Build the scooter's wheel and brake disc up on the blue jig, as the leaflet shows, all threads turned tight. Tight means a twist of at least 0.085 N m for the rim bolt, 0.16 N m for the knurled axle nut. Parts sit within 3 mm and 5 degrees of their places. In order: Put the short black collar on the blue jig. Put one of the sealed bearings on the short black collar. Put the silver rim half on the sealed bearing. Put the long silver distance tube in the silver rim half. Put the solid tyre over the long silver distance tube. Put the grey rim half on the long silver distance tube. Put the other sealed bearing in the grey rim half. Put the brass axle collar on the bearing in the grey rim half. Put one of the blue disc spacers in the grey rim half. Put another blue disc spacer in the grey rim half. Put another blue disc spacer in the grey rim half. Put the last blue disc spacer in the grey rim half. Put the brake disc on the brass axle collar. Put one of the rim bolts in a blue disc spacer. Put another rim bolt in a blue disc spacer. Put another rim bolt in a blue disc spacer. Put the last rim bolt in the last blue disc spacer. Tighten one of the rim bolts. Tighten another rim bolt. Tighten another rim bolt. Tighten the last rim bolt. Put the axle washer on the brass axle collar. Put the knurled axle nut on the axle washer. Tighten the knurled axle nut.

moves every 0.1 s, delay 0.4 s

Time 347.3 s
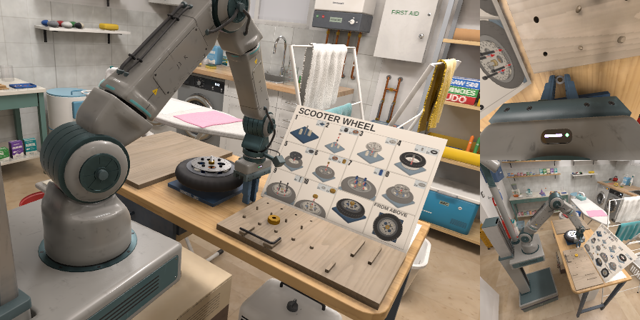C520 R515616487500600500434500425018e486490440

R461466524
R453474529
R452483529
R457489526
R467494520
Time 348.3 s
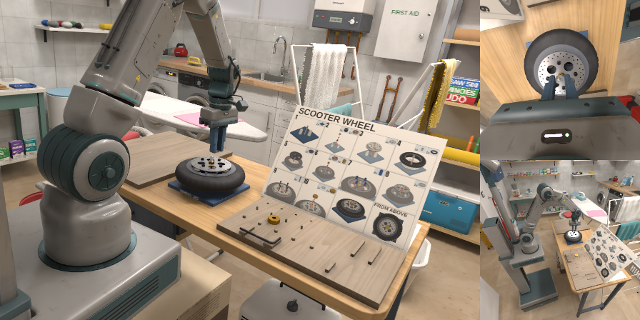C520 R487587504500600500434500425018e466477435

R501501500
R501508499
R501514499
R500513499
R499507500
R500503499
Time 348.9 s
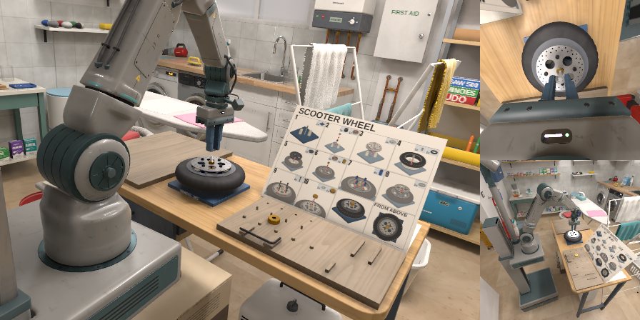C520 R485587505500600500434500425018e465477436

hold
R501501500
R501501501
R501502501
R500503500
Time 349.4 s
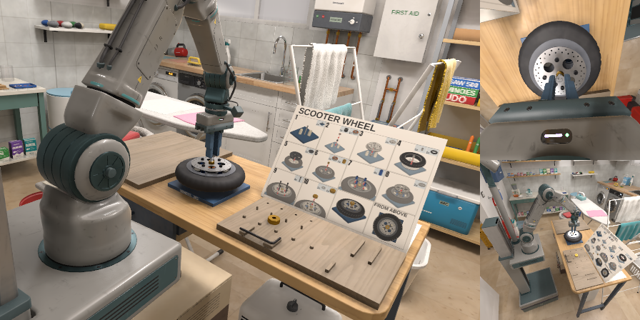C520 R485592505500600500434500425018e466479438

hold
hold
hold
R500504500
R500508500
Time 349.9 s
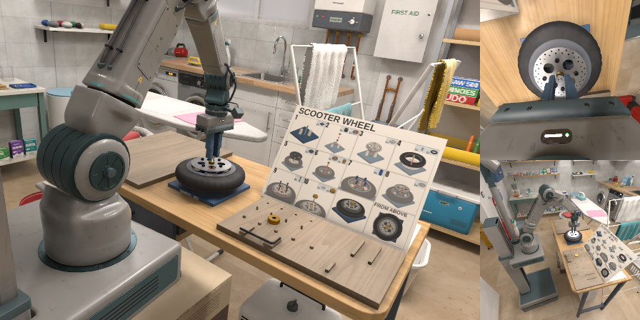C520 R485593505500600500434500425018e466479439

R500508500
R500505500
hold
hold
hold
hold
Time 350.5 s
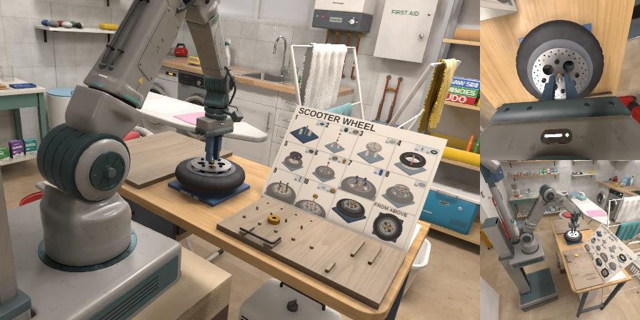C520 R485595505500600500434500425018e467480440

R500501500500500500510
R500501500500500500509
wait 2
R500494500
R500485500
R503479497
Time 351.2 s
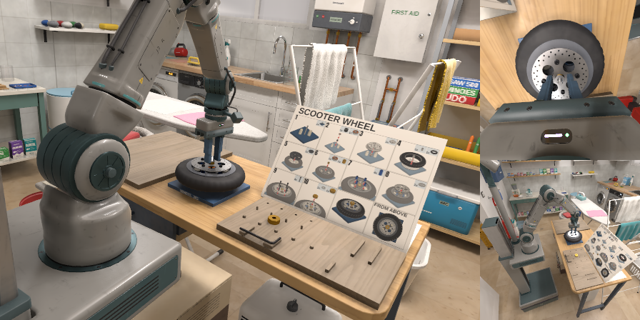C520 R485596505500600500434500425027e467480440

R508481492500499500500
R516489483500499500515
R525499472500498500500
R534508462500498500500
R539515456500498500500
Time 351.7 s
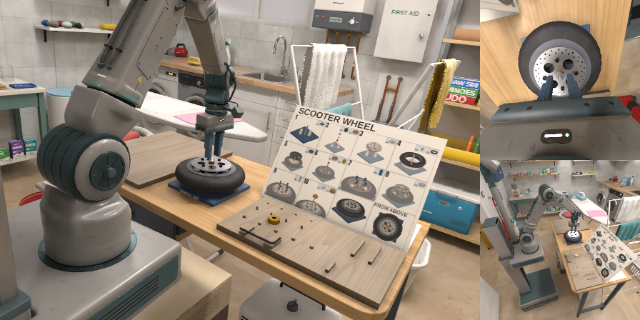C520 R485591504500600500434500425027e466478438

R542519454500498500500
R542521454500498500500
R542522454500498500500
R541522454500498500500
R539520456500498500500
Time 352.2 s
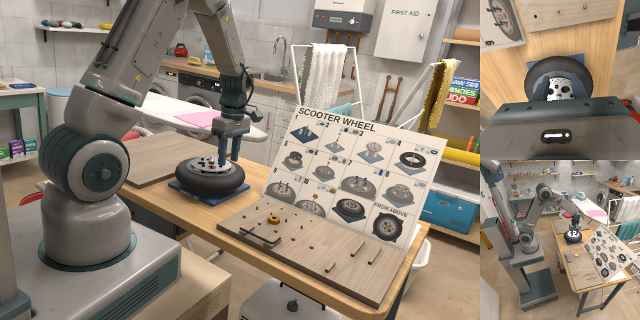C520 R499591489500600500436500423042e470475429

R535518460500498500500
R529514468
R521511477500499499500
R512506486
R505503494499499500500
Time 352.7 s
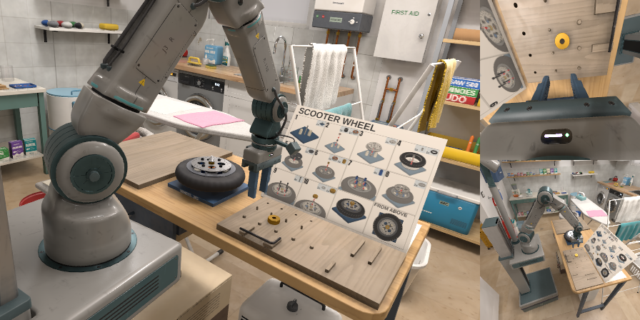C520 R520602466500600501439500421042e482478421

R501500499
hold
hold
R500505501
R501511503
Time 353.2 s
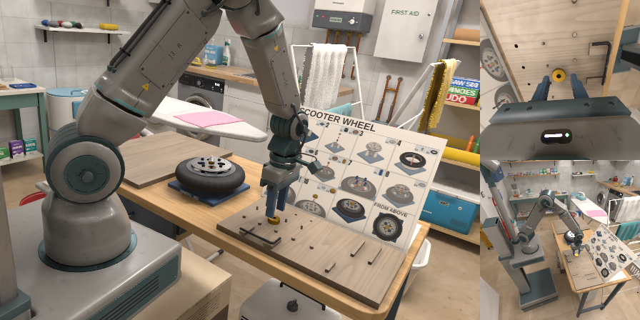C520 R530607455500600500441500419042e488480417

R501514503
R501513501
R500508500
R500504500
hold
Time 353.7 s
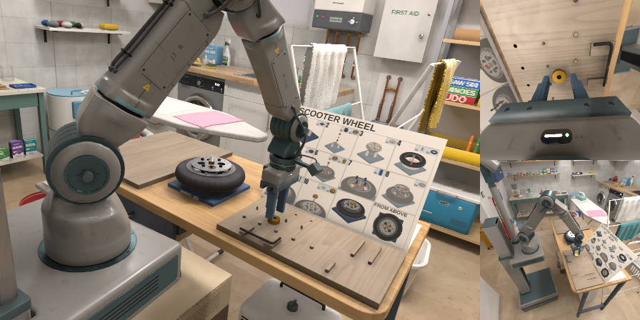C520 R530609455500600500441500419042e490482419

hold
R500500499500500500460
R500500499500500500460
R500500500500500500460
R500500500500500500490
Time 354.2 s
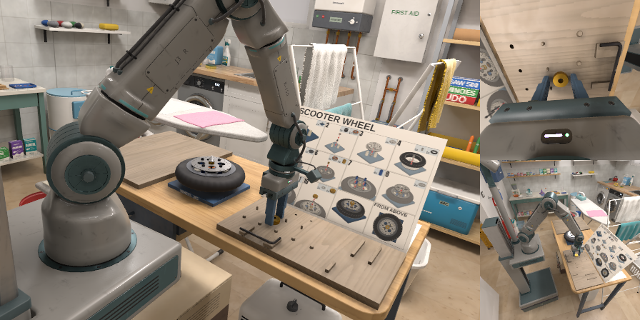C520 R530613456500600500441500419042e492484420

R500500500500500500490
R500500500500500500490
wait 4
R500491500
R499482501500499500500
R493475508500492500500
R485475517500482500500
R475476528500469500500
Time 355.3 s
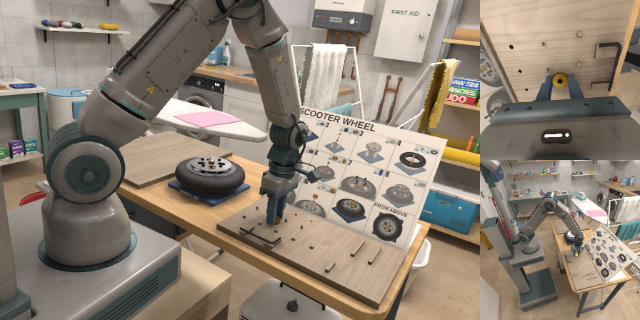C520 R530613456500600500441500419031e492484420

R467478536501460500500e482491504
R462480541501456500500e484493507
R459483544500455500500
R459484544500455500500
R459484544500456500500
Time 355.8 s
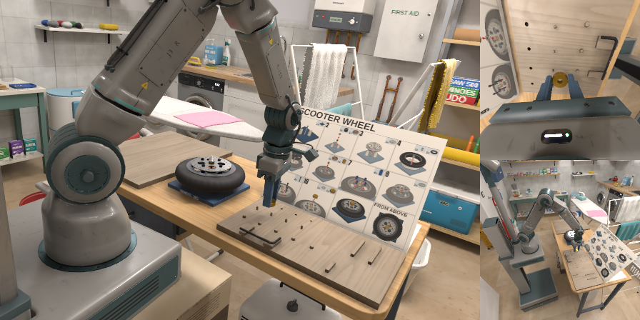C520 R525602462500600500463500407031e485478418

R460484544500456501500
R460485544500456501500
R464487539500456501500
R469489533501457500500
R477491525501464500500
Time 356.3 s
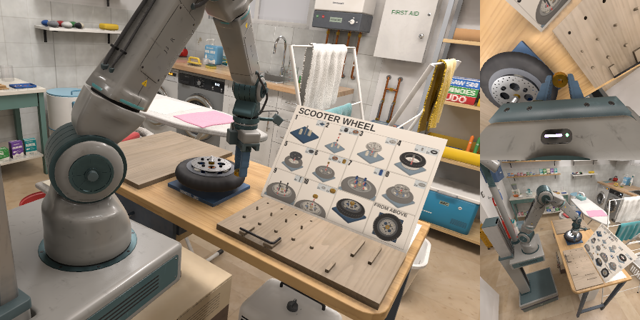C520 R504593484501600500541500409031e479477422

R485494517500474500500
R493497509500486501500
hold
hold
hold
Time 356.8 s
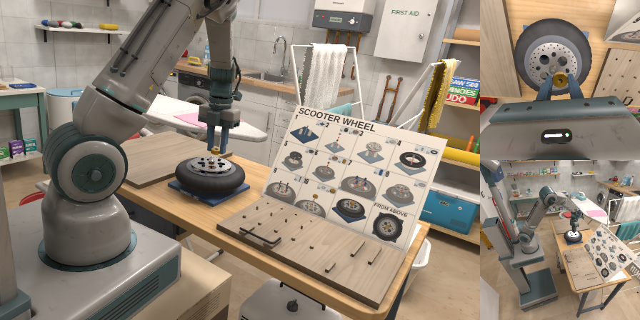C520 R487586503500600500592500461031e480480429

R500508500
R500515500
R499514500
R499507499
R500503499
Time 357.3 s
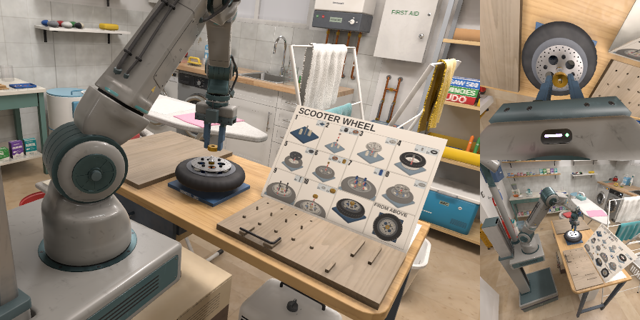C520 R485586505500600500596500473031e481481430

R502501500
R501501501
R500501501
R500503500
R500505499
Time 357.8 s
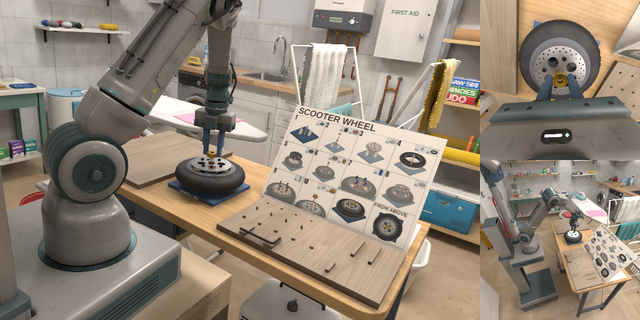C520 R485591505500600500596500473031e482483432

hold
hold
hold
R501500500500523499500
R501501500500547499500
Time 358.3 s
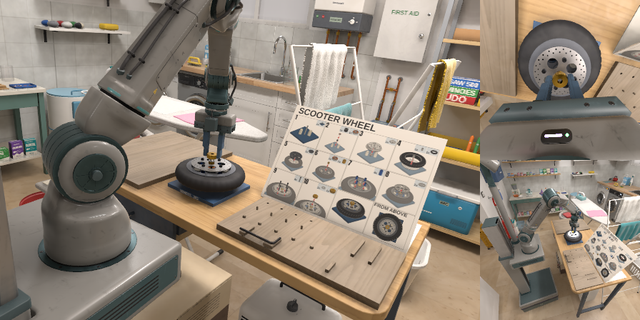C520 R485592505499600500596501473031e483483433

R501501500500558499500
R500501500500559499500
R500501499500559499500
R500501499499559499500
R500501500499558500500
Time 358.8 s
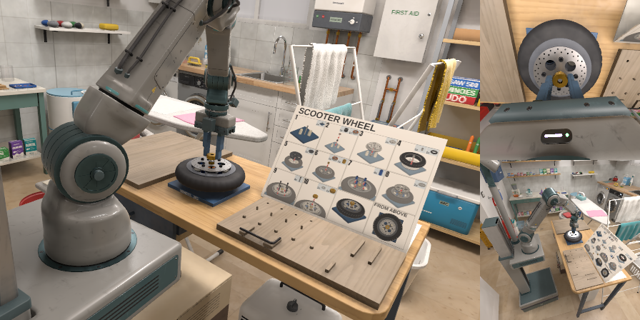C520 R485592505500600500583501445031e480482434

R500501500499558500500
R500501500499559500500
R500500500499559500500
R500500500500559500500
R500500500500559500500
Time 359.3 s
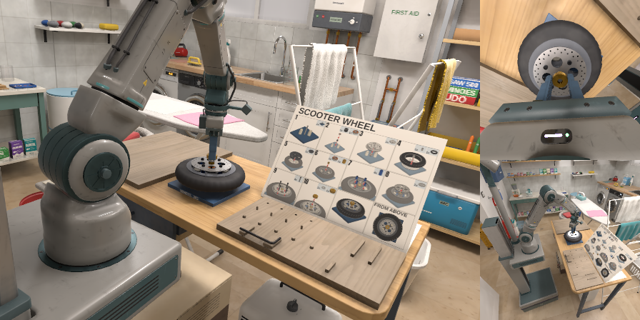C520 R485592505500600501494501400031e471480437

R500500501499559500500
R500500501500558500500
R500500501500558500500
R500500501500559500500
R500500501500559500500
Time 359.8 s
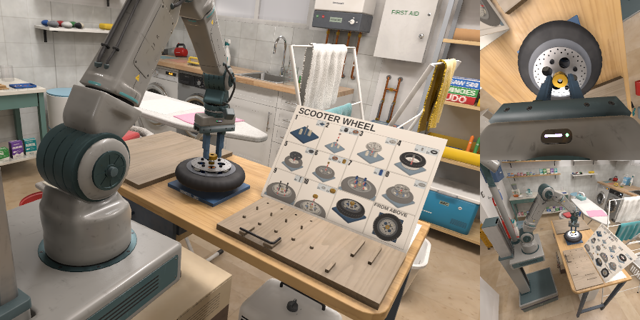C520 R485593505500600501410500456031e463478440

R500500501500559500500
R501500501500559500500
R501500501500558500500
R501500501500558499500
R501500501500559499500
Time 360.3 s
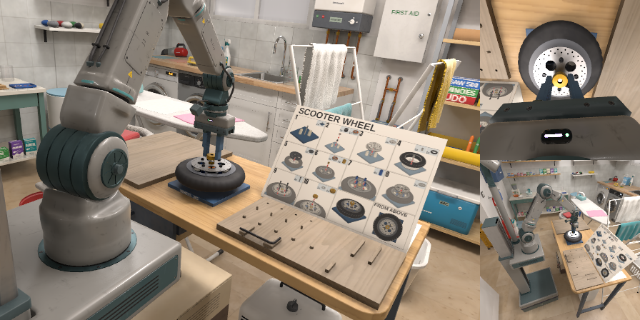C520 R484593505500600500417500556031e456478443

R501500501500559500500e481505509
R501500501500559500500
R501500501500558499500
R501500501500558499500
R501500500500559500500
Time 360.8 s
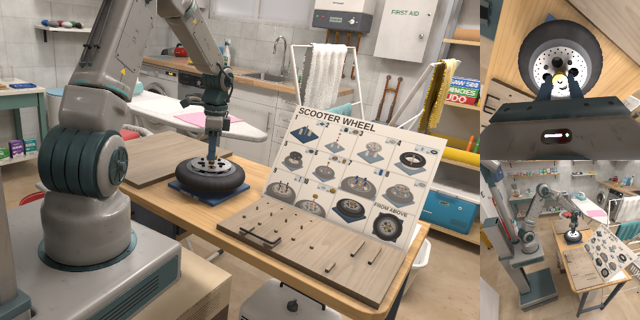C520 R484593505500600500507500600031e448479447

R501500500500559500500
R501500500499559500500
R501500500499558500500
R501500500500558500500
R501500500500555499500e478512512
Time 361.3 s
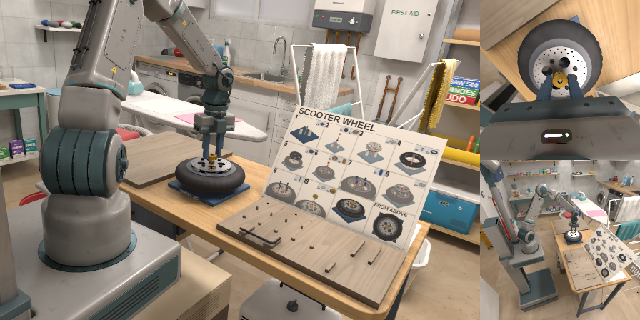C520 R485593505500600501590500544031e439482451

R501500500500536500500
R500500500500514500500
hold
hold
R500500500500500500510
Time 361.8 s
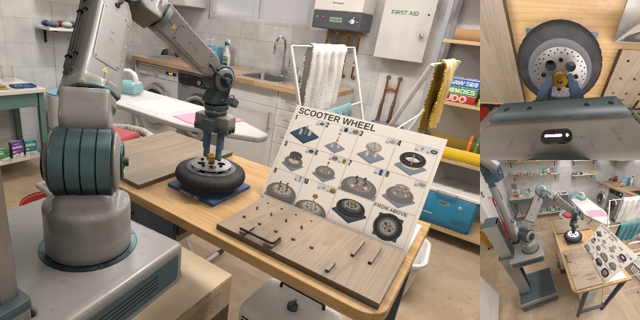C520 R485593505500600500584500445031e429487456

R500500500500500500508
R500500500500496500500
R500500499500476500500
R501500499500455500500
R501500500500443500500
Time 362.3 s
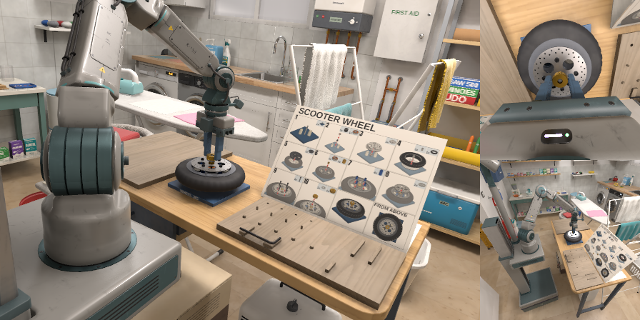C520 R485593505500600500576500435041e428488457

R500500500500441500500
R500500500500441500500
R500500499500441500500
R500500500500441500500
R500500500500441500500
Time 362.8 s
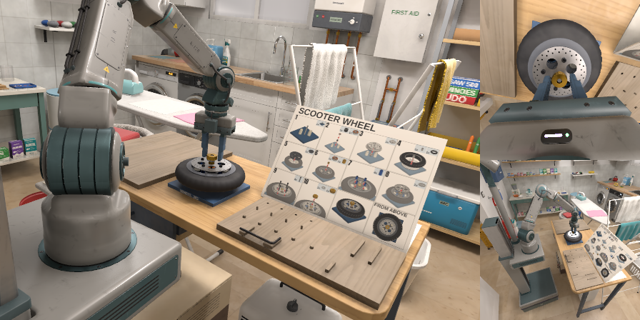C520 R485593505500600500598500483039e433485455

R500499500500441500500
R500499500500441501500
R500500500500441501500
R501500500500441500500
R500500500500441500500
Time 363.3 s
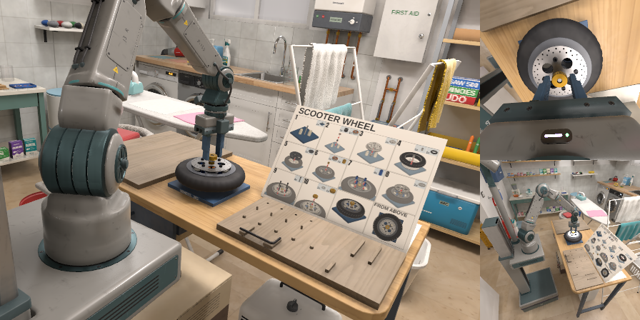C520 R485593505501600500563499577039e442481450

R499500500500441500500
R500500500500441500500e512499495
R500500499500441500500
R500500499500441500500
R501500500500441500500
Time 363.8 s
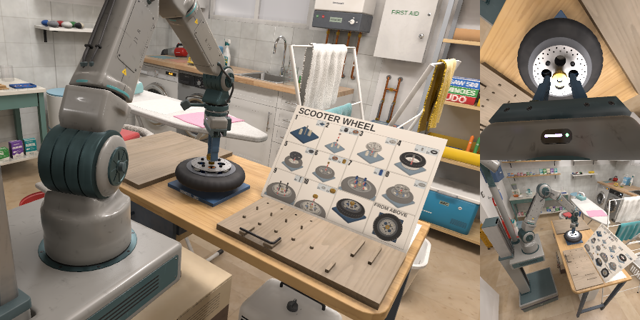C520 R485593505500600500464500593039e451479446

R501500500500441500500
R500500500500441500500
R499500500500441500500
R500500500499441500500
R500500500499441500500
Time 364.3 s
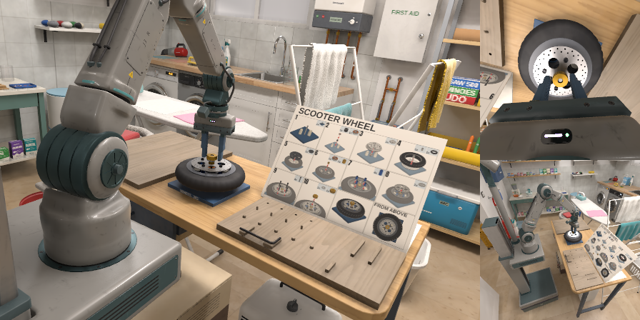C520 R485593505500600501401500514039e458478442

R500500500500441501500
R500500500500441501500
R501500500500441500500
R500500500500441500500
R500500499500441500500
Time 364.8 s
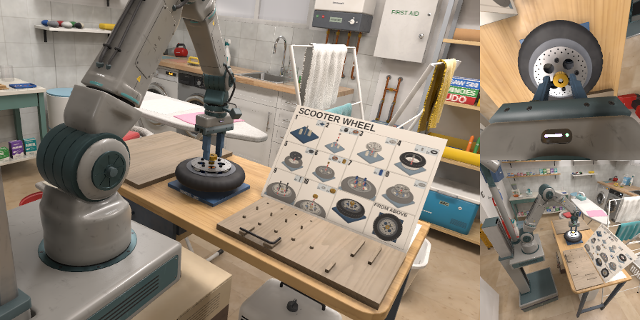C520 R485593505501600500439500421039e466479439

R500500499500441501500
R500500500500441501500
R500500501501441501500e515505494
R500499500501445500500e516506493
R500500499500465500500
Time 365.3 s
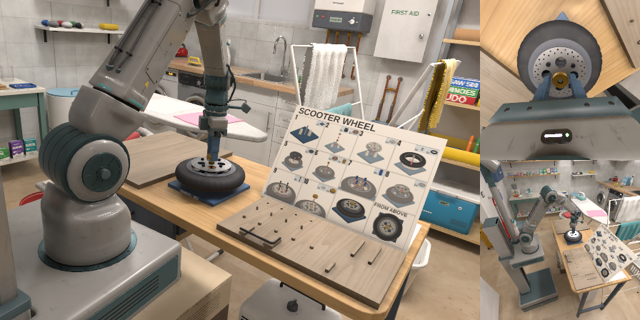C520 R485593505501600500539500408039e474481436

R500500500500486500500
R500500501
hold
hold
R499500500e503501500
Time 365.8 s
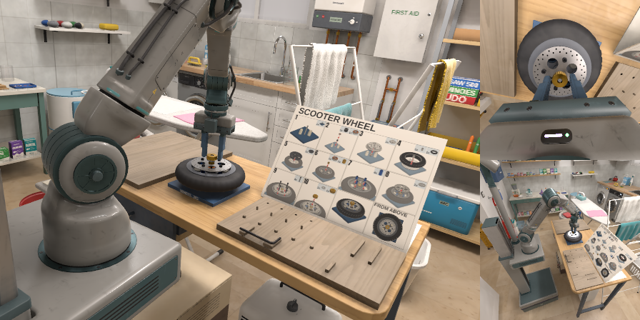C520 R485593505500600500597500477039e482483433

R498500501500500500462e505502499
R499500501
hold
hold
R499500501500504500500
